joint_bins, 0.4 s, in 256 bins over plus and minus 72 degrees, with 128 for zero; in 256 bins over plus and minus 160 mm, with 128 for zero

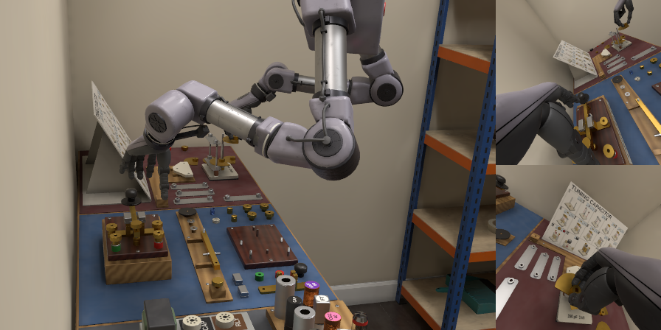R joints -35 8 131 8 -56 -1, 294 -279 161, 5 1 -100, 99 11 5, 13, tips 15 32 124, 22 60 125, 5 59 125, -12 43 55, -28 40 51. L joints -17 37 127 56 -68 -30, 369 289 211, 3 -4 -100, -64 77 -5, 96, tips 15 12 123, 26 -105 124, 5 -106 125, -16 -106 122, -40 -102 103. Torso joints 586. Base. Camera -25 1492 721, 14 -93 -34, -98 -17 5

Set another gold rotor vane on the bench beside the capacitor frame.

128 118 107 132 147 109 0 128 128 128 128 128 128 128 128 128 128 128 128 128 128 128 128 128 128 128 128 128 255 128 128 128 128 128 128 128 128 128 128 128 128 128 128 128 128 128 128 128
